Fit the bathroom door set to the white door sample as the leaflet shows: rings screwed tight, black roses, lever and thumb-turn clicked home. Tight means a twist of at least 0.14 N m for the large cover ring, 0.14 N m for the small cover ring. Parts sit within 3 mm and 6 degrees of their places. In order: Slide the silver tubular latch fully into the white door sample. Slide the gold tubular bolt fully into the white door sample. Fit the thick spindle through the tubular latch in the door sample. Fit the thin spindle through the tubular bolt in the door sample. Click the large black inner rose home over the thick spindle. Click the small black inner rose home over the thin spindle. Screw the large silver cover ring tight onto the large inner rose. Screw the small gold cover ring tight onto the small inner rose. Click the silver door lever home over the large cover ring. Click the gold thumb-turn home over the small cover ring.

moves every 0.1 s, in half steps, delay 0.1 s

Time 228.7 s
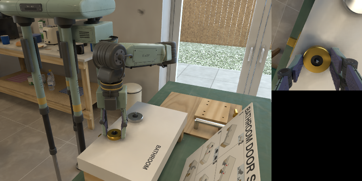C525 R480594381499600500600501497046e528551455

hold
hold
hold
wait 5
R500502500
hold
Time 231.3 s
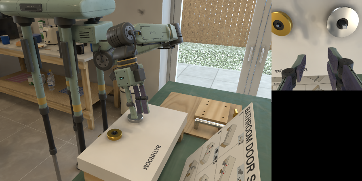C525 R501582392522594475554509584037e537537481

R545502526477436511500e524534535
R548502526478434513500e521530538
R547502527478434516500
R547500527480436517500
R547502527481436519500
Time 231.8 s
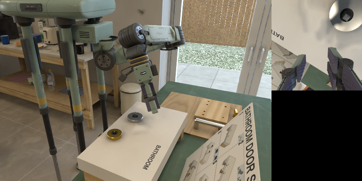C525 R513582399529591470494533594037e542542493

R547502527481436519500
R545502526482436517500
R545502526482436517500
R547502527481434519500
R547500527480436517500e500498540
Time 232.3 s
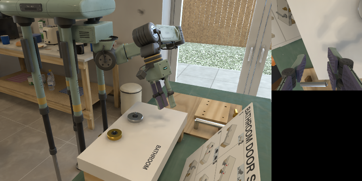C525 R526583406532591473436542565037e544544504

R547500527480434517500
R547502527481434516500
R547502527481436516500
R547502527481436516500
R547500527480434517500
